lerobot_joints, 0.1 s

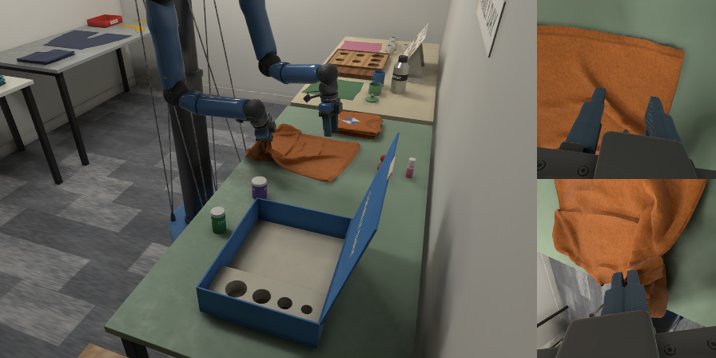R joints -16 -5 98 38 -93 -9, 352 6 125, -18 59 -79, 39 -69 -60, 4. L joints -11 16 88 -2 -96 15, 558 136 166, 14 1 -99, 8 -100 0, 46. Torso joints 801. Base. Camera 1244 -1132 881, -52 66 -55, 79 61 -1
{"right_j1.pos": -16.2, "right_j2.pos": -5.0, "right_j3.pos": 98.1, "right_j4.pos": 38.0, "right_j5.pos": -92.9, "right_j6.pos": -8.8, "right_grip.pos": 4, "left_j1.pos": -10.5, "left_j2.pos": 16.3, "left_j3.pos": 87.6, "left_j4.pos": -2.2, "left_j5.pos": -96.1, "left_j6.pos": 14.5, "left_grip.pos": 48, "t1.pos": 801.0, "forward.pos": 0.0, "left.pos": 0.0, "turn_left.pos": 0.0}

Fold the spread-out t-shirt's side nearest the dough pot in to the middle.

{"right_j1.pos": -18.3, "right_j2.pos": -3.9, "right_j3.pos": 97.0, "right_j4.pos": 38.3, "right_j5.pos": -92.9, "right_j6.pos": -8.8, "right_grip.pos": 6, "left_j1.pos": -10.6, "left_j2.pos": 16.2, "left_j3.pos": 87.8, "left_j4.pos": -2.2, "left_j5.pos": -96.2, "left_j6.pos": 14.5, "left_grip.pos": 48, "t1.pos": 801.0, "forward.pos": 0.1, "left.pos": -0.9, "turn_left.pos": -1.8}
